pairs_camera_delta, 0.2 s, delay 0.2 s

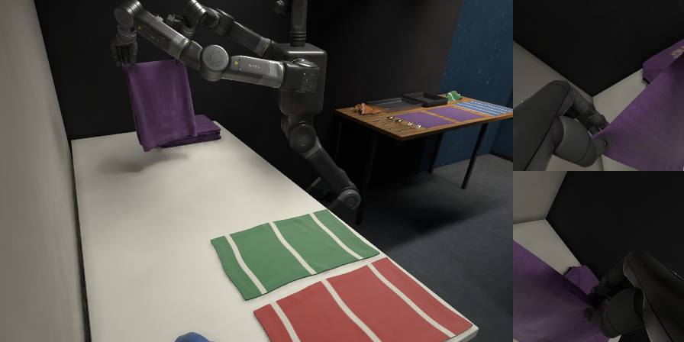R -334 -450 1389, -10 86 50, -77 -38 51, 3, tips 16 29 124, 22 47 125, 2 46 125, -12 47 122, -28 49 109. L -467 -389 1264, -7 86 51, 57 46 -68, 5, tips 15 -29 124, 21 -49 125, 4 -48 126, -12 -47 122, -27 -49 110. Base. Camera 1442, 2 -89 -45

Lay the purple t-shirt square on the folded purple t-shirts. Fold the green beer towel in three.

R: position x=-7 y=-3 z=+5 rotation rx=+0.4 ry=-1.4 rz=-0.4 grip=-3 thumb thumb_x=+3 thumb_y=+36 thumb_z=-16 index index_x=-4 index_y=-19 index_z=-9 middle middle_x=+3 middle_y=-9 middle_z=-5 ring ring_x=+0 ring_y=+0 ring_z=+0 | L: position x=-3 y=-1 z=+1 rotation rx=+0.5 ry=-1.4 rz=-0.2 grip=-5 thumb thumb_x=+5 thumb_y=-37 thumb_z=-16 index index_x=-3 index_y=+21 index_z=-10 middle middle_x=+2 middle_y=+11 middle_z=-6 | base forward=+0 left=+0 turn_left=+0.0
